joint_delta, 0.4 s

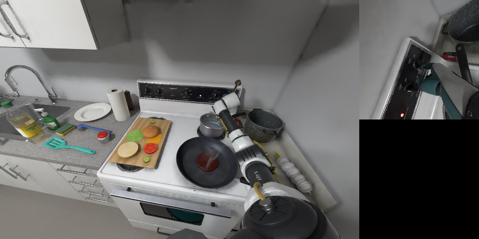R joints 33 46 63 9 -47 139, 581 -710 206, 96 -12 -24, -22 -85 -48, 0, tips 33 78 94, 30 106 123, 5 40 64, -10 37 59, -22 38 54. Torso joints 417. Base. Head -33 37. Camera 67 -52 619, 67 -43 -61, -54 -84 0

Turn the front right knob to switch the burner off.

R480514494519518505500t500500500i499505498m500500500r500500500l500499500 B500500500
